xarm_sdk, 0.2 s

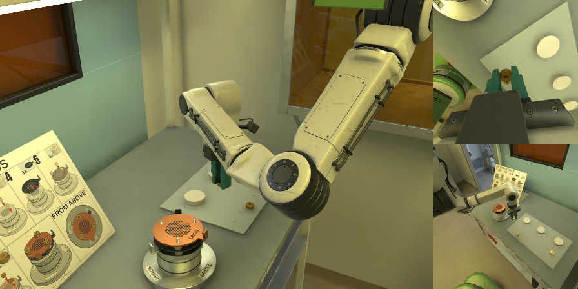R 672 -21 129, 1 0 -100, 86 -52 0, 22. Base. Camera 397 835 688, 29 -85 -45, -95 -32 0
arm.set_servo_cartesian([672.4, -21.1, 129.1, 179.8, -0.3, 58.9])
arm.set_gripper_position(196)
base.move(0.0, 0.0, 0.0)

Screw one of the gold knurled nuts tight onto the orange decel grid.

arm.set_servo_cartesian([676.0, 8.9, 139.9, 179.8, -0.2, 67.9])
arm.set_gripper_position(140)
base.move(0.0, -0.1, 0.0)
